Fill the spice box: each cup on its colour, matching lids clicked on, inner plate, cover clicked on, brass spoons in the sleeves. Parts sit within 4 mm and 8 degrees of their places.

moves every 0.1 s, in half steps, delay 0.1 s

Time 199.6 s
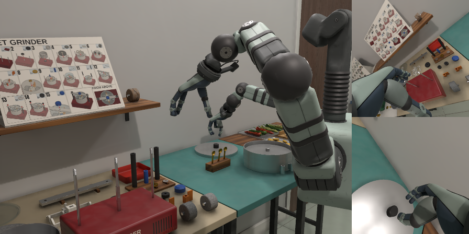C513 R546620664500600500427500568033t513516604i520562605m505562605r492534556e617573608 L510552479500600500589500455081t513510603i518411604m503411605r489410602e552520409

hold
hold
hold
R501522498
R501544498
R503562499
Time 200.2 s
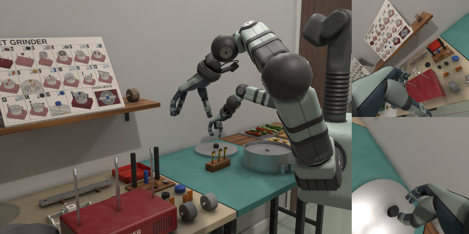C513 R546623664500600500427500568033t513516604i520562605m505562605r492534556e618574608 L510552479500600500589500455081t513510603i518411604m503411605r489410602e552520409

R502564501
R500552500500500500500
R501536498e495522498
R502516496e498514499
R502504496e498508499
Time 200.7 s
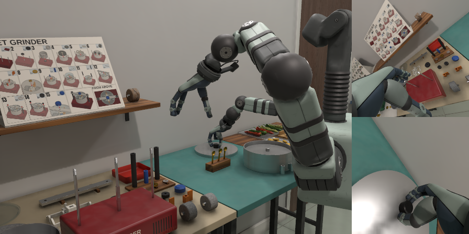C513 R546636665500600500427500568033t513516604i520562605m505562605r492534556e619580609 L510552479500600500589500455081t513510603i518411604m503411605r489410602e552520409

hold
hold
Rt500501500m500499500
Rt500505500i500496500m500496500
Rt500508500i500492500m500492500
Rt500511500i500490500m500490500
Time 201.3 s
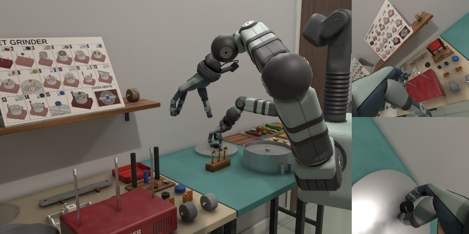C513 R546636665500600500427500568030t513517604i520560605m505560605r492534556e619581609 L510552479500600500589500455081t513510603i518411604m503411605r489410602e552520409

Rt500506499i499499500m500498500r500500499
Rt501511497i499499499m500498498r500500498
Rt502516495i499497498m500496497r500500497
Ri499495498m500494497
Rt501515496i499492498m500491497r500500498
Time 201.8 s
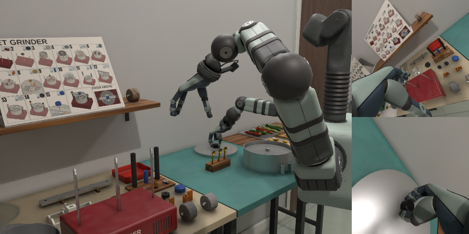C513 R546636665500600500427500568021t513523604i520557605m505557604r492534553e619581609 L510552479500600500589500455081t513510603i518411604m503411605r489410602e552520409

Rt501514496r500500498
Rr500500498
R501496498r500500498
R501480498
R502456496r500500498
R504424495
R509400489
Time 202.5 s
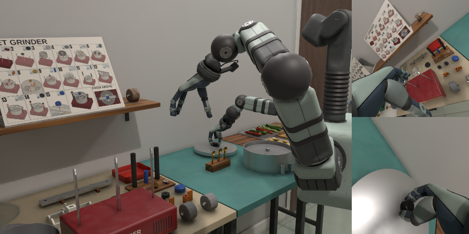C513 R546633665500600500427500568021t513523604i520556605m505557605r492534550e619580609 L510552479500600500589500455081t513510603i518411604m503411605r489410602e552520409

R520396476500498500500r500501499
R534406465500494500500
R551426451500482500500
R565448439500472500500
R573470430500468500500r500501499
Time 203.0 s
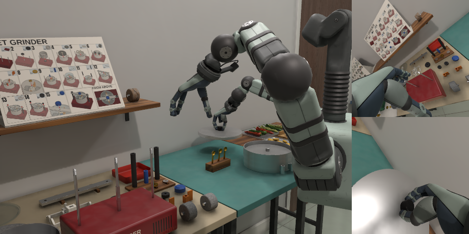C513 R553610658500600500423500564021t513523604i520556605m505557605r492535548e627571609 L510552479500600500589500455081t513510603i518411604m503411605r489410602e552520409

R576484425498466499500
R578494421498468499500
R578498421498468499500
R578498421500470500500
R577496423500468500500
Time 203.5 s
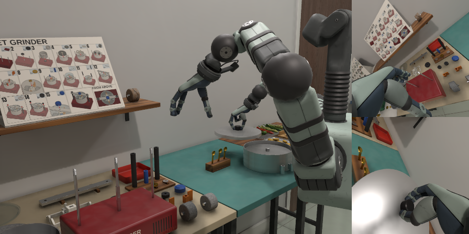C513 R572607640500600500408500540021t513523604i520556605m505557605r492536547e651574607 L510552479500600500589500455081t513510603i518411604m503411605r489410602e552520409

R576500425498466499500
R572502429497466501500
R561506438497472501500e561514466
R546508451498482499500e549502470
R534512465498490499500e540496474
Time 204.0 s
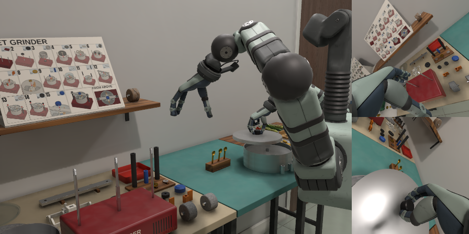C513 R591608623499600500401499514021t513523604i520556605m505557605r492536547e670579599 L510552479500600500589500455081t513510603i518411604m503411605r489410602e552520409

R521512479500496500500e528500482
R510508487t500514496r500501499e518498489
hold
hold
hold
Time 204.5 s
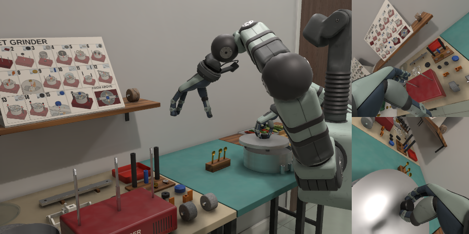C513 R596611618500600500400500509021t512523604i520556605m505557605r492536547e677578595 L510552479500600500589500455081t513510603i518411604m503411605r489410602e552520410

hold
R501496498
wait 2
R511502485503500499500
R521508474504500500500e530496476
R522512475504500500500e535490472
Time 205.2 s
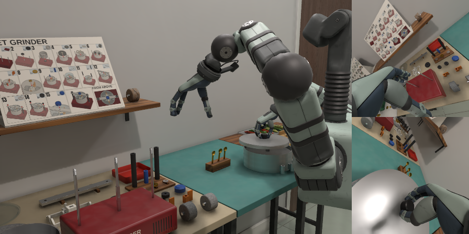C513 R596611617500600500400500509021t512523604i520556605m505557605r492537546e677579594 L510552479500600500589500455081t513510603i518411604m503411605r489410602e552520410

R515512481e525488478
R507514490502500501500e516492485
R502514496
R501518498
R502516496
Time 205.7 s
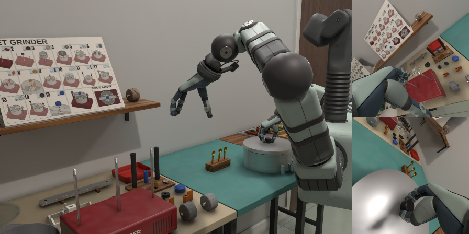C513 R599615614500600503400500509021t512523604i520556605m505557605r492537546e683576589 L510552479500600500589500455081t513510603i518411604m503411605r489410602e552520410

R503510497
hold
hold
hold
R502504496t502522492i499490497m499488495r500500501
R502512496t503525491i499489497m499487495
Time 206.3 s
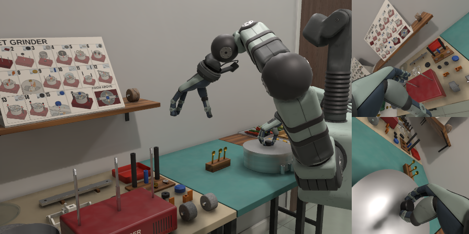C513 R600618614500600503400499509021t512523604i520556605m505557605r492537546e684577588 L510552479500600500589500455081t513510603i518411604m503411605r489410602e552520409

R502516496t503526491i499488497m500486495
R501522498t503525491
R501524498t504526490i498488496m500487495
hold
hold
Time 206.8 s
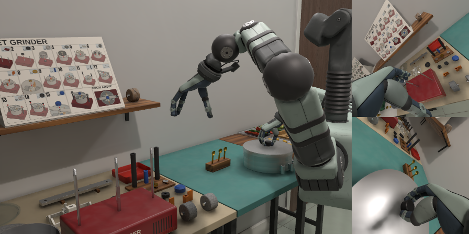C513 R599618614499600504401499510020t511523604i521555605m505557605r492537547e684577588 L510552478500600500589500455081t513510603i518411604m503411605r489410602e552520410

R503528499
R503532499
hold
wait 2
R503518499t502514497i499494499m500493498
R503504499t500501500i500500501m500499500
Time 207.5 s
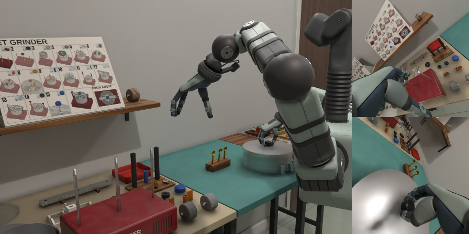C513 R599619614499600504401499510019t511523603i521555604m504557605r492537547e684577588 L510552478500600500589500455081t513510603i518411604m503411605r489410602e552520409

R503500499t500499500i500501500m500501500
R503498499
R503496497t500500499i500501500m500501500
R502494496t500499500i500501500m500501500
R501482498t500497500i500503500m500503500
